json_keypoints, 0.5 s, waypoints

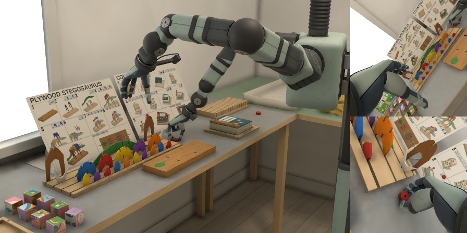R 615 -130 12, -1 1 -100, 99 12 -1, 19, tips 13 24 104, 20 57 105, 5 53 105, -8 34 51. L 530 373 325, 0 0 -100, -91 41 1, 81, tips 13 10 103, 18 -89 104, 3 -89 105, -11 -90 102. Base. Camera -111 1612 694, 37 -88 -30, -92 -39 0
{"right": {"points": [615.6, -131.2, 132.0, 595.5, -132.8, 12.1, 634.0, -128.1, 11.9], "thumb": [12.9, 23.8, 103.9], "index": [20.0, 56.9, 105.2], "middle": [4.6, 53.4, 104.6], "ring": [-8.2, 34.2, 50.7]}, "left": {"points": [530.6, 372.0, 444.9, 484.1, 393.0, 325.3, 576.0, 352.0, 324.6], "thumb": [12.6, 10.3, 103.3], "index": [17.7, -89.0, 104.3], "middle": [3.4, -89.5, 105.3], "ring": [-10.6, -90.1, 102.1]}, "base": [0.0, 0.0, 0.000]}

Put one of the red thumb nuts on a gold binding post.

{"right": {"points": [609.1, -141.4, 156.3, 595.5, -142.0, 36.5, 619.3, -139.7, 36.2], "thumb": [13.8, 36.0, 100.4], "index": [18.9, 49.9, 103.5], "middle": [4.5, 46.9, 102.0], "ring": [-8.1, 35.3, 46.9]}, "left": {"points": [531.1, 371.6, 444.8, 484.6, 392.9, 325.2, 576.5, 351.8, 324.5]}, "base": [0.0, 0.1, 0.000]}
